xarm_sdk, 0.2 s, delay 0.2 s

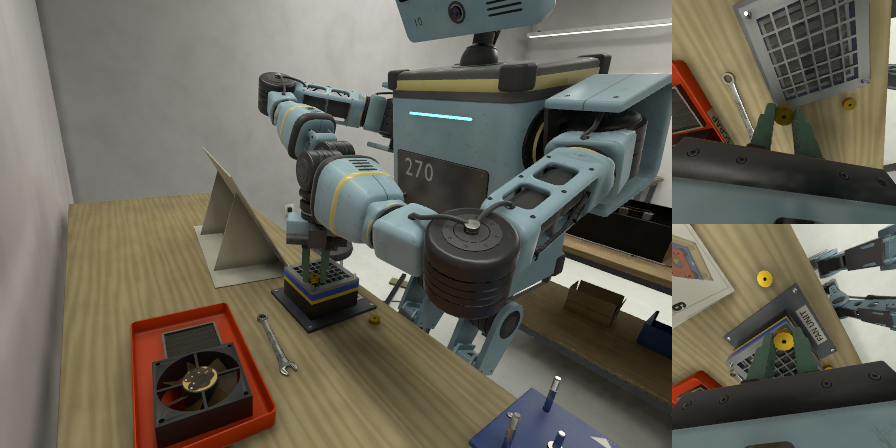R 272 -122 110, -1 0 -100, -97 26 1, 22. L 363 -4 108, 0 0 -100, -90 43 0, 22. Base. Camera 628 527 432, -47 -82 -34, -88 47 8
right.set_servo_cartesian([272.3, -122.5, 110.0, 179.5, -0.1, -104.8])
right.set_gripper_position(173)
left.set_servo_cartesian([362.5, -3.7, 107.7, 179.8, 0.1, -115.4])
left.set_gripper_position(173)
base.move(0.0, 0.0, 0.0)

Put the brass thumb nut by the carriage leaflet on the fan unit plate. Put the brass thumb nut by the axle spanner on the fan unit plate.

right.set_servo_cartesian([272.2, -121.5, 107.0, 179.5, -0.1, -103.8])
right.set_gripper_position(128)
left.set_servo_cartesian([362.1, -3.5, 106.5, 179.8, -0.1, -115.3])
left.set_gripper_position(128)
